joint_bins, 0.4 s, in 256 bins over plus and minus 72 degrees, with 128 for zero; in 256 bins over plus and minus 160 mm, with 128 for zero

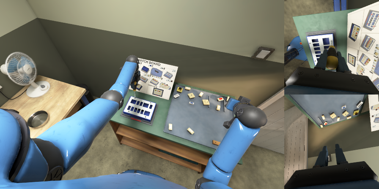R joints 18 5 133 0 -87 0, 542 -359 410, 75 -23 -62, 29 96 0, 26. L joints -1 49 42 0 -90 -112, 696 203 223, 0 0 -100, 92 -40 0, 30. Torso joints 827. Base. Camera 102 16 945, 58 13 -80, 21 -98 0

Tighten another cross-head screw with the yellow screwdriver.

128 128 128 128 128 128 71 128 129 126 128 129 211 1 128 128 128 128
